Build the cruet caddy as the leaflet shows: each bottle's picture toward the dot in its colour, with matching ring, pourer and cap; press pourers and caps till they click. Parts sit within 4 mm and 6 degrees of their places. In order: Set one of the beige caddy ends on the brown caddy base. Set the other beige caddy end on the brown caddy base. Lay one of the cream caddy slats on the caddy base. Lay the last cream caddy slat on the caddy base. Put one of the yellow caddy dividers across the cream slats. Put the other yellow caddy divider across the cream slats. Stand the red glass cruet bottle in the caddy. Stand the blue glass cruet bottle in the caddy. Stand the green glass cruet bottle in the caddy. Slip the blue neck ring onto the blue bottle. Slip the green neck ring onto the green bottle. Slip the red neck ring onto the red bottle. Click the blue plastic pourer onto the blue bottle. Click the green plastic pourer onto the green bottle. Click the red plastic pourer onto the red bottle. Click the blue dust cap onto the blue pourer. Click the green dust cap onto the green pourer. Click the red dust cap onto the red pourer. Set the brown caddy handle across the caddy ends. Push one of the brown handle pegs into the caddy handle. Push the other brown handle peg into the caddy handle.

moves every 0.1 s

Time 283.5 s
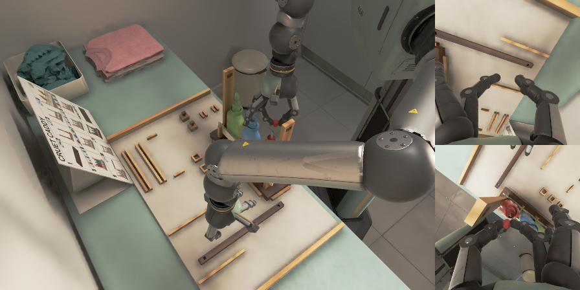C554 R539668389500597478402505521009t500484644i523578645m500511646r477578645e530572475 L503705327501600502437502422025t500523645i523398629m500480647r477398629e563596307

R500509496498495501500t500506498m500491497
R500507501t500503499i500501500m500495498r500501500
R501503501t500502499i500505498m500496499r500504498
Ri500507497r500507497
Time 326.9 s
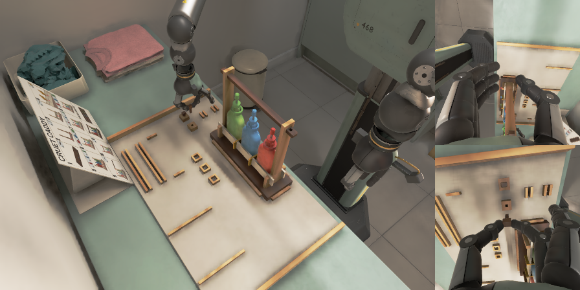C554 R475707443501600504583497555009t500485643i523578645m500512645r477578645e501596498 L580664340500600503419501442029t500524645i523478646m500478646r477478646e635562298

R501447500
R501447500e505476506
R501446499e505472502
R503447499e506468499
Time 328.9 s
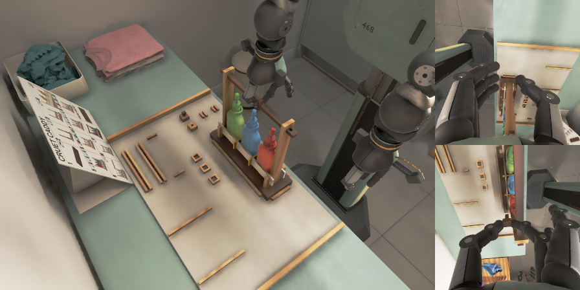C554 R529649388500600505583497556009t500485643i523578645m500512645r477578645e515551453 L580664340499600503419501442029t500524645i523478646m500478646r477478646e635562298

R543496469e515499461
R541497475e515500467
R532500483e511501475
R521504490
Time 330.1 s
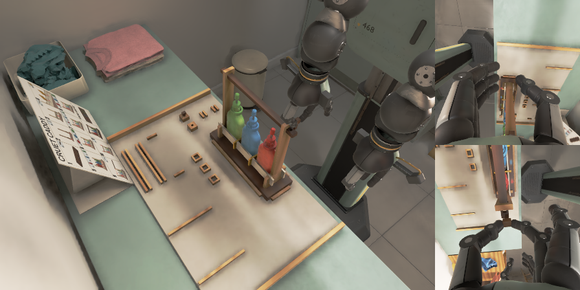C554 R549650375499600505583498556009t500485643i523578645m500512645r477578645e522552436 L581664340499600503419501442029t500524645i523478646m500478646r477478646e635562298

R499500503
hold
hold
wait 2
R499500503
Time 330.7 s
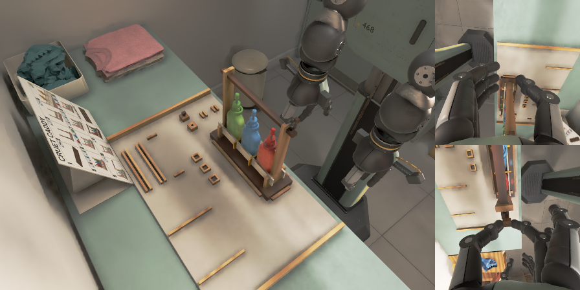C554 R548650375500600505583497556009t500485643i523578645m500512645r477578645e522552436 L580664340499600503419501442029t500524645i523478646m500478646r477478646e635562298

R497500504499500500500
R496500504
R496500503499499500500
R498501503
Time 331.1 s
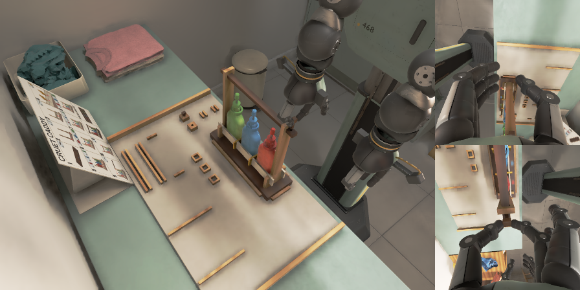C554 R547650376500600504583498556009t500485643i523578645m500512645r477578645e521552438 L580664340499600503419501442029t500524645i523478646m500478646r477478646e635562298

R500502502
R501503501
hold
R500501502
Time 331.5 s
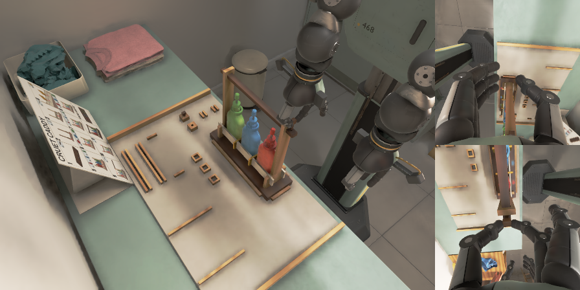C554 R547652376500600504582498557009t500485643i523578645m500512645r477578645e521553438 L580664340499600503419501442029t500524645i523478646m500478646r477478646e635562298

R500501502
R500502502
R500502502
R501502501503500502500
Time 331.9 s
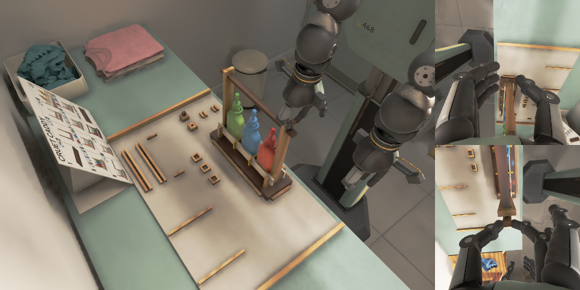C554 R546653376500600504582498557009t500485643i523578645m500512645r477578645e520553438 L580664340499600503419501442029t500524645i523478646m500478646r477478646e635562298

R502503500505501504500
R503504499504500503500
R501504500
R500504502499500499500
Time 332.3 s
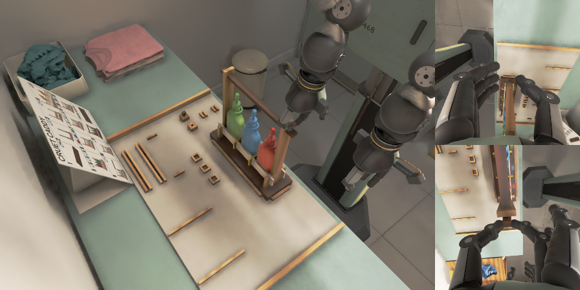C554 R547654375496599510583498556009t500485643i523578645m500512645r477578645e523553432 L581664340499600503419501442029t500524645i523478646m500478646r477478646e635562298

R499504504497500498500
R499505504496500497500
R499505503496500497500
R500505502
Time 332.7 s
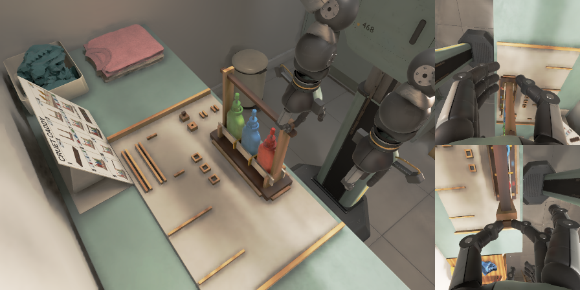C554 R546657376500600505582498557009t500485643i523578645m500512645r477578645e519556436 L580664340499600503419501442029t500524645i523478646m500478646r477478646e635562298

R501505502499500500500
R501503501
R501499501
R500499502
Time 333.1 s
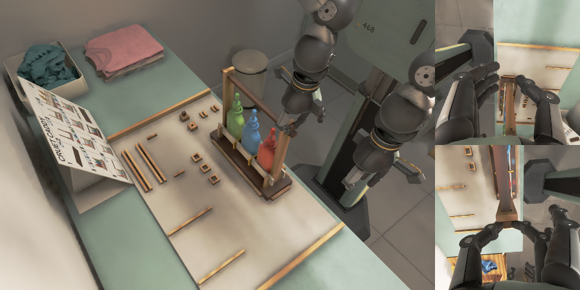C554 R547658376500600504582498557009t500485643i523578645m500512645r477578645e519556436 L581664340499600503419501442029t500524645i523478646m500478646r477478646e635562298

hold
hold
hold
hold
Rt500516493m500476488
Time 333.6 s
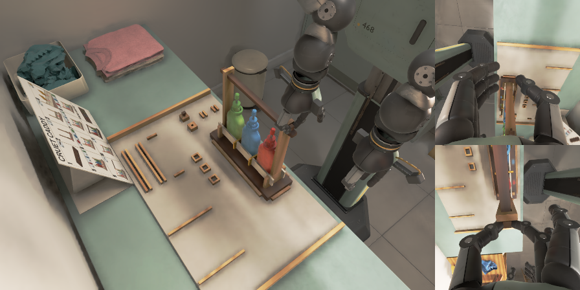C554 R547658376500600504582498557009t500485643i523578645m500512645r477578645e519556436 L580664340499600503419501442029t500524645i523478646m500478646r477478646e635562298

R500501502t500506498m500491497
Rt500499500m500499500
Rm500500499
Rt500499500m500500499
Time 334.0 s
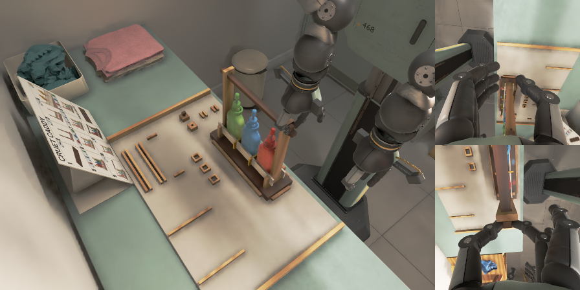C554 R546658376500600504582498557013t500483644i523578645m500514645r477578645e519556436 L581664340499600503419501442029t500524645i523478646m500478646r477478646e635562298

Rt500499500m500500499
Rt500497500m500502500
R501499501t500496500m500503500
R501495501
R500489502t500499500m500501500
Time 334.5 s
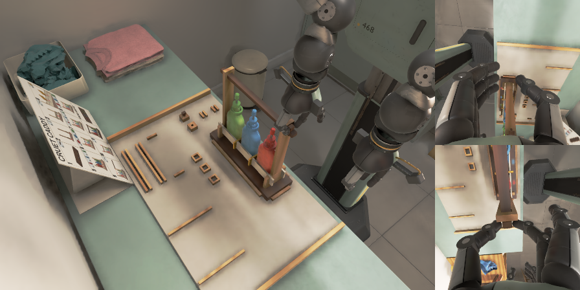C554 R547658376500600504582498557019t500480644i523578645m500517645r477578645e519556436 L580664340499600503419501442029t500524645i523478646m500478646r477478646e635562298

R499480503t500495501i500509495m500505501r500509495
R498473505t500494501i500514492m500506501r500514492
R491472512i500514492m500506501r500514492
R483475520i500513491m500504501r500513492
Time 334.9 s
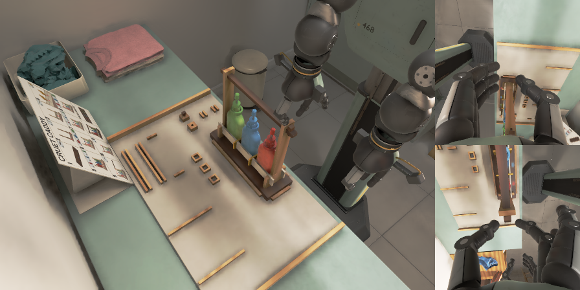C554 R546649377500600504582498557027t500476644i523587640m500521646r477587640e520551442 L581664340499600503419501442029t500524645i523478646m500478646r477478646e635562298

R474482528i500511493m500503501r500510493
R466490535i500509494r500509493e490495541
R462496540i500506495r500506495
R460498542500500500500
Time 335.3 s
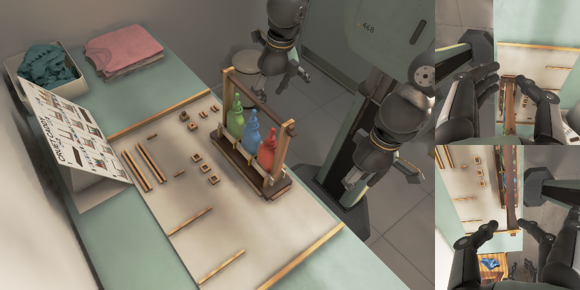C554 R533642390500600503582498557033t500474645i523601631m500525647r477599632e515549460 L580664340499600503419501442029t500524645i523478646m500478646r477478646e635562298

R460500542i500502498r500502498
R459502542500500500500e493508544
R458505541e495509540
R457507540e496511536
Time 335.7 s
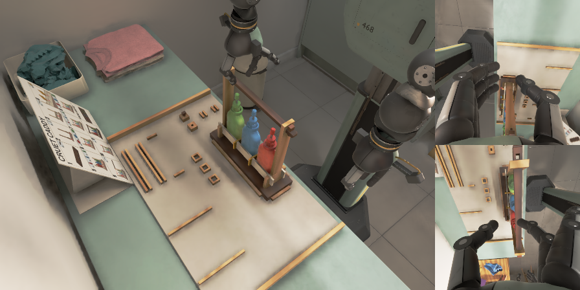C554 R515643408501600503582498557033t500474645i523600632m500525647r477602629e512553480 L580664340499600503419501442029t500524645i523478646m500478646r477478646e635562298

R458510539i500504496e496514532
R458513538500501500500e497515529
R459516537
R461519536
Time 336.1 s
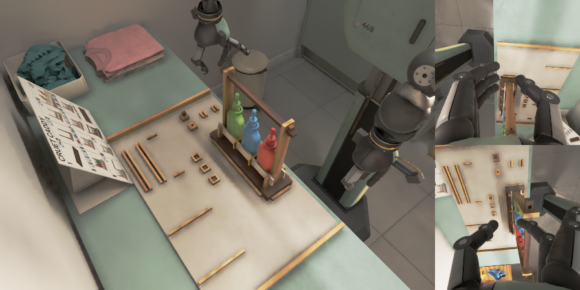C554 R494650427502600503583497556033t500474645i523600631m500525647r477602629e511560495 L580664340499600503419501442029t500524645i523478646m500478646r477478646e635562298

R462523536500500501500
R463525536
R464527536e498516514
R465528535e498514510
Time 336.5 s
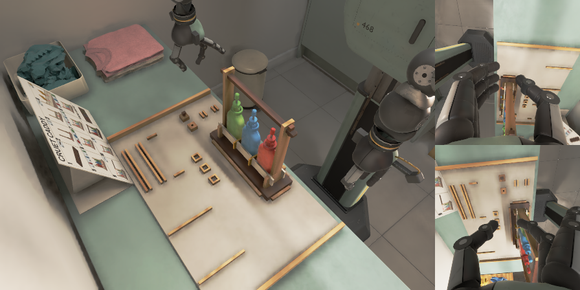C554 R478661443502600503583497556033t500474645i523600631m500525647r477602629e510568503 L580664340499600503419501442029t500524645i523478646m500478646r477478646e635562298

R469530530e495521508
R474535526500500500500e492528506
R482542518e491532503
R489548511e491533500
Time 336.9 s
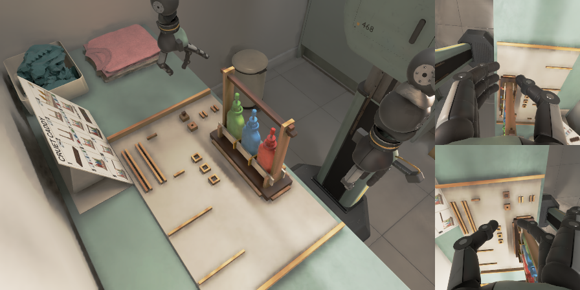C554 R466677455503600503582496557033t500474645i523600631m500525647r477602629e507579506 L580663340499600503419501442029t500524645i523478646m500478646r477478646e635562298

R495553505e491535497
R499555501e491537493
R501555500e493536494
R502552499
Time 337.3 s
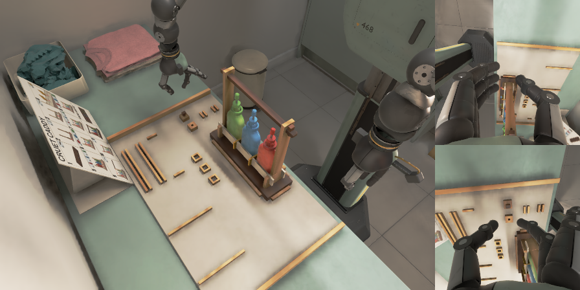C554 R464701456503600503582496557033t500474645i523600631m500525647r477602629e504595505 L580664340499600503419501442029t500524645i523478646m500478646r477478646e635562298

R502543499
R501532499
R501520499
R501510499
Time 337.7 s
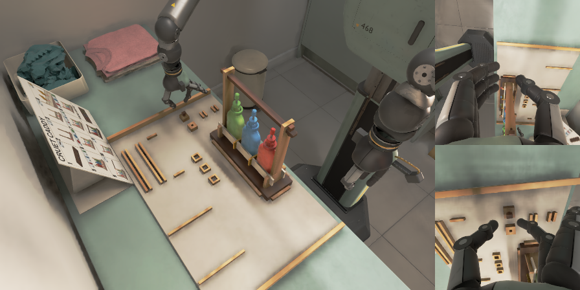C554 R464716456503600503582496556033t500474645i523600631m500525647r477602629e502602501 L580663340499600503419501442029t500524645i523478646m500478646r477478646e636562298

hold
R502500500
hold
hold
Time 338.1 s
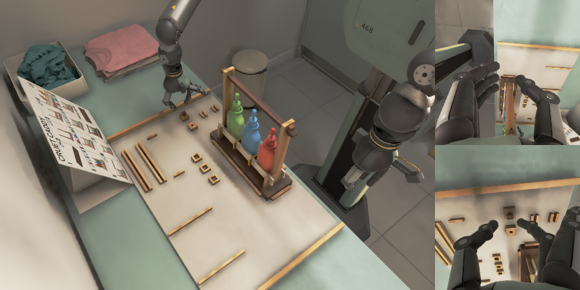C554 R464718456502600503582496556033t500474645i523600631m500525647r477602629e502603500 L580664340500600503419501442029t500524645i523478646m500478646r477478646e636562298

hold
hold
R502498499
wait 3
R503503499500501500500t500502500i500502498m500497500
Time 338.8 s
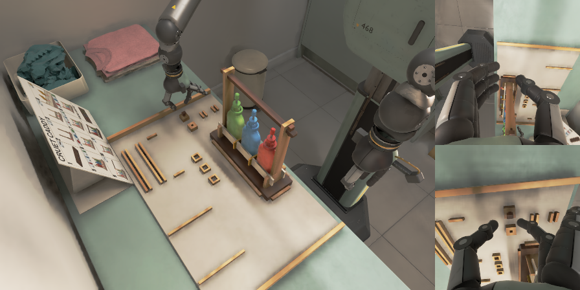C554 R464717456502600503582496556033t500474645i523600631m500525647r477602629e502603500 L580664340500600503419501442029t500524645i523478646m500478646r477478646e636562298

R504507499m500496499
R505513500500502501500t500510497i500500499m500484495r500497503
R505517500t500502500i500503497m500498500r500501500
R505517500500501501500t500504499i500503497m500495499r500500501
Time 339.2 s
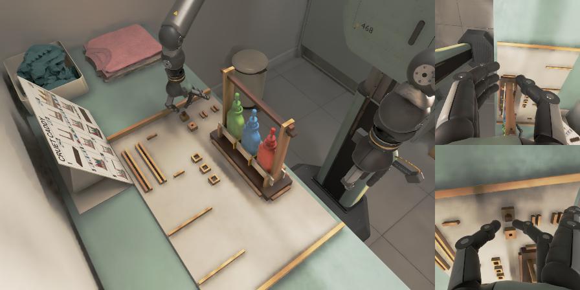C554 R466723455502600503584497555018t500479643i523598633m500515644r477602630e502606499 L580664340500600503419501442029t500524645i523478646m500478646r477478646e636562298

R503515500t500510497i500501499m500487495r500496503
R502510500t500500501i500505496m500500501r500500499
R501505500t500501502m500501503r500502498
Rt500502500i500504496m500495499r500502499
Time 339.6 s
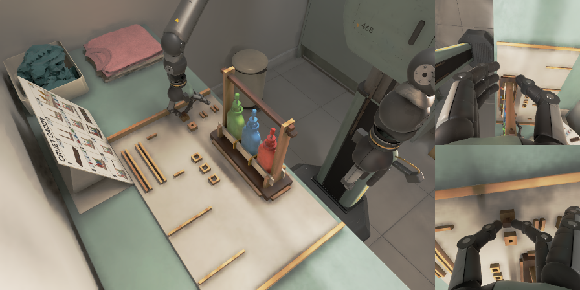C554 R466728455501600503584497554016t500481644i523600632m500515646r477601630e501608498 L580663340499600503419501442029t500524645i523478646m500478646r477478646e636562298

Rt500514495i500499500m500479490r500497502
Rt500523489i500496504m500467480r500494505
Ri500495504m500468481r500494505
Rt500521490i500495504r500494505
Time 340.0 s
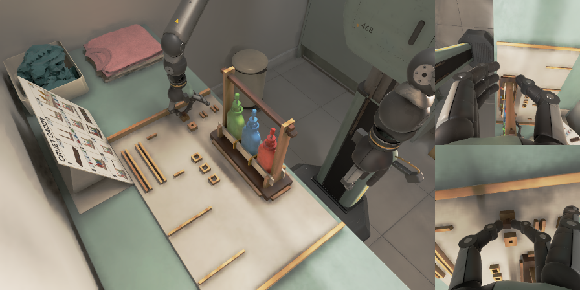C554 R466728455501600503584497554010t500484643i523595636m500512644r477597633e501608498 L580663340500600503419501442029t500524645i523478646m500478646r477478646e635562298

R501499500i500495504r500494505
Ri500495503r500493505
R501498500r500493504
R501494500r500494504
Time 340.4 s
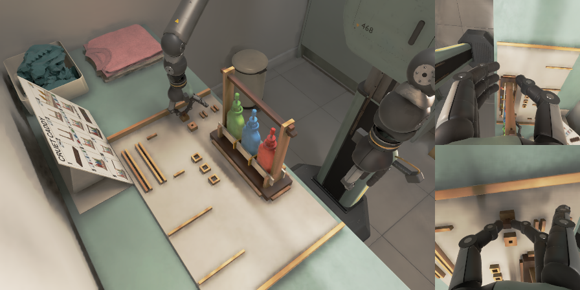C554 R466728455501600503584497554010t500484643i523588640m500512645r477591639e501608498 L580663340500600503419501442029t500524645i523478646m500478646r477478646e636562298

R501490500r500493504
R501485500r500493504
R502482500m500469482r500496502
R502483501r500497501
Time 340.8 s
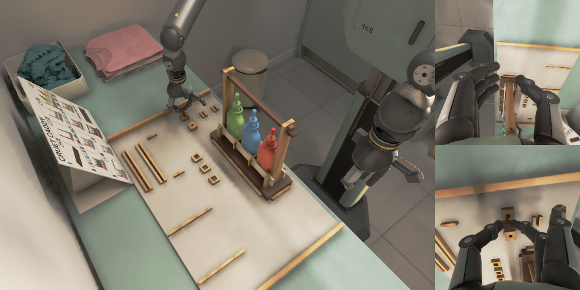C554 R466724455501600503584498554010t500484643i523584643m500512645r477583643e502606500 L580664340500600503419501442029t500524645i523478646m500478646r477478646e636562298

R502488501
R501493500r500497501
hold
R501499500
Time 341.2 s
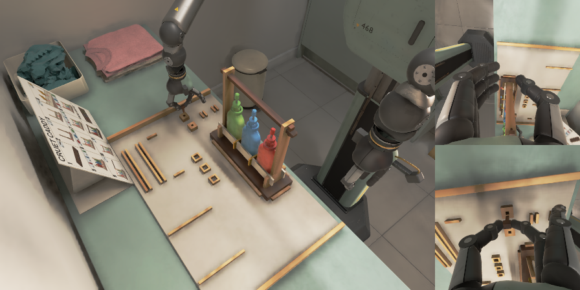C554 R466719456501600503584498554010t500484643i523584643m500512645r477579644e502604502 L580663340500600503419501442029t500524645i523478646m500478646r477478646e636562298

hold
R501498500
R501493500
R502486500e499492500
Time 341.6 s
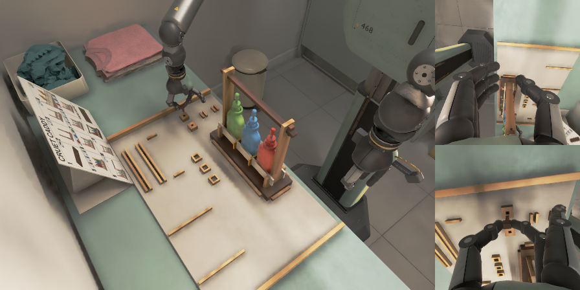C554 R466718455501600503584497554010t500484643i523584643m500512645r477579645e502604502 L580664340500600503419501442029t500524645i523478646m500478646r477478646e635562298

R503476499
R504466498
R508458497
R513451494
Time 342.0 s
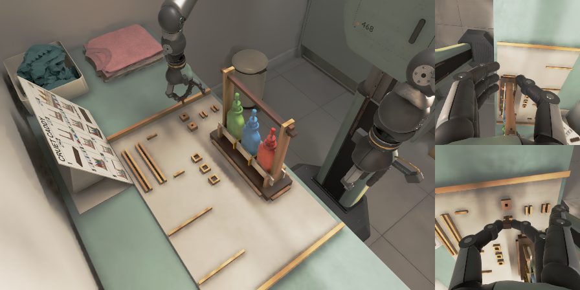C554 R467708455501600503584498554010t500484643i523584643m500512645r477579645e504597506 L580664340500600503419501442029t500524645i523478646m500478646r477478646e635562298

R519449491
R522448488e505479507
R525449488500500501500e505480505
R527451488e505475502
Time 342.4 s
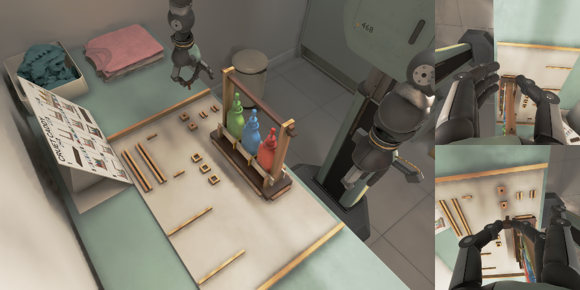C554 R475685451500600502584499554010t500484643i523584643m500512645r477579645e507589511 L580664340500600503419501442029t500524645i523478646m500478646r477478646e635562298

R529452489500500500500e506468500
R531452489500500500500e508465500
R533454488499500500500e509468498
R535457487499500500500e509469496
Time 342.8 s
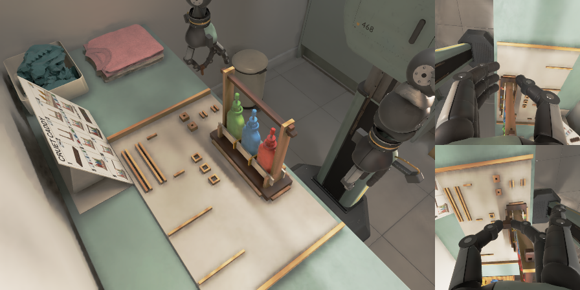C554 R489662445498600501584501554010t500484643i523584643m500512645r477579645e511576512 L580664340500600503419501442029t500524645i523478646m500478646r477478646e635562298

R535464485499500501500e509468492
R534472483e508469489
R530481484500500500500e504478488
R523489487499499500500e501489490
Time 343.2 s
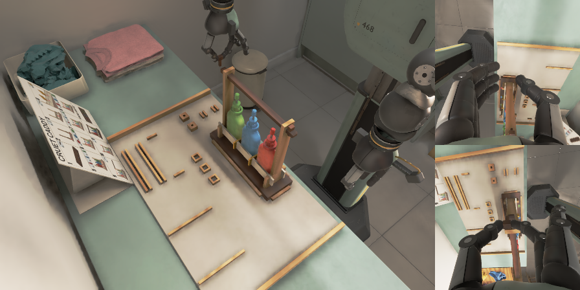C554 R502651439496600500584503554010t500484643i523584643m500512645r477579645e515564509 L580664340500600503419501442029t500524645i523478646m500478646r477478646e635562298

R514497492e499496493
R507501496500500500500e498498495
Re499498496
R501500500
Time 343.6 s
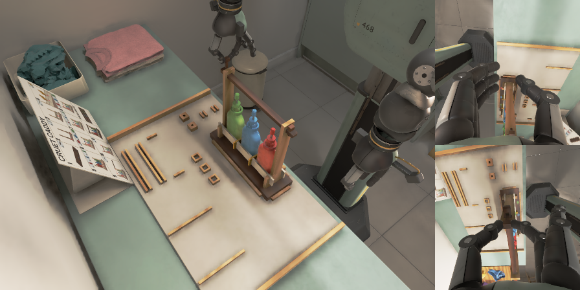C554 R507649435495600499584504554010t500484643i523584643m500512645r477579645e514562507 L580664340500600503419501442029t500524645i523478646m500478646r477478646e635562298

hold
hold
R501500500
R501502500501500501500
R501502501
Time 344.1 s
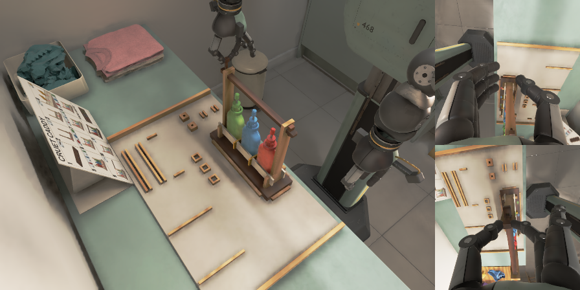C554 R506650435495600500584504554010t500484643i523584643m500512645r477579645e514562506 L580663340499600503419501442029t500524645i523478646m500478646r477478646e635562298

R501502500501500501500
R501503500
R501503500
R501502501
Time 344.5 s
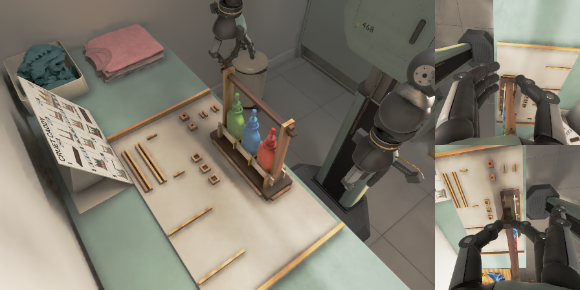C554 R506651435494600501584504554010t500484643i523584643m500512645r477579645e514562505 L580664340499600503419501442029t500524645i523478646m500478646r477478646e635562298

R501502501
hold
R501501501
R501501501
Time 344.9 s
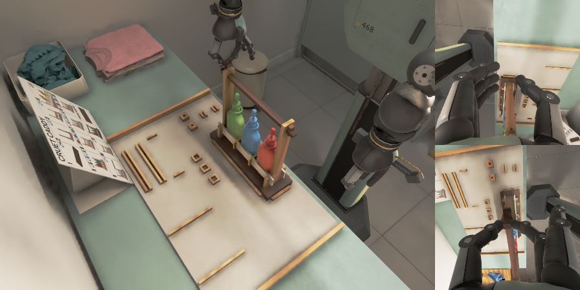C554 R506652435494600501584504554010t500484643i523584643m500512645r477579645e513563506 L580664340499600503419501442029t500524645i523478646m500478646r477478646e635562298

R502502500
R501502501499500499500
R500502502496500497500
R499503503495500497500
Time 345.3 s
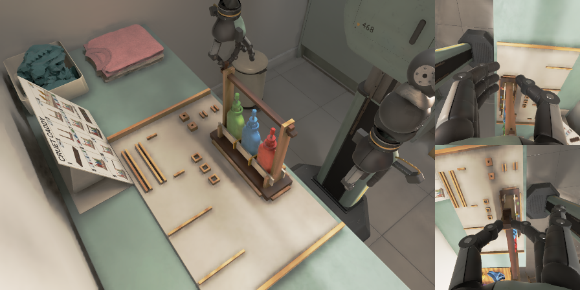C554 R506654435497600498584504554010t500484643i523584643m500512645r477579645e513565508 L580664340499600503419501442029t500524645i523478646m500478646r477478646e635562298

R500504502
R501504500
R502504499502500502500
R503504498503500503500
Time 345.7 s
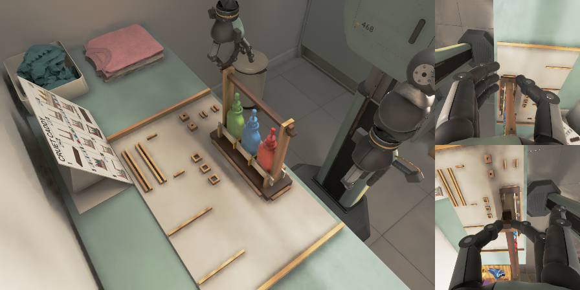C554 R506656436497600497584504554010t500484643i523584643m500512645r477579645e513566509 L580663340499600503419501442029t500524645i523478646m500478646r477478646e635562298

R503505498504500503500
R502505499503500502500
R501505501
R501504501
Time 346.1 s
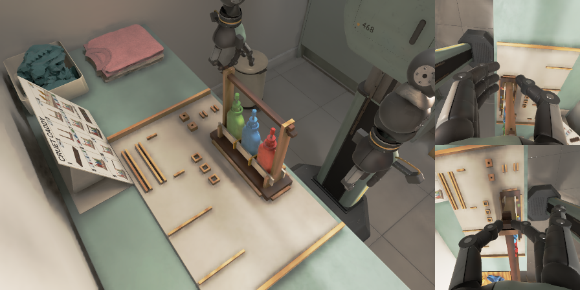C554 R506658435494600501584504554010t500484643i523584643m500512645r477579645e512565504 L580664340500600503419501442029t500524645i523478646m500478646r477478646e635562298

hold
R501499501
hold
hold
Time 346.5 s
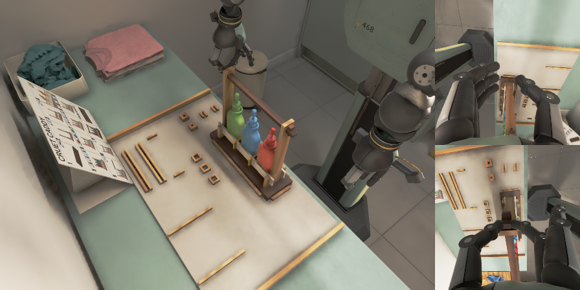C554 R506658435494600501584504554010t500485643i523584643m500512645r477579645e512565504 L580664340499600503419501442029t500524645i523478646m500478646r477478646e635562298

hold
hold
hold
Rt500512495i500503498m500482492
R501501500t500501500i500501500m500498500
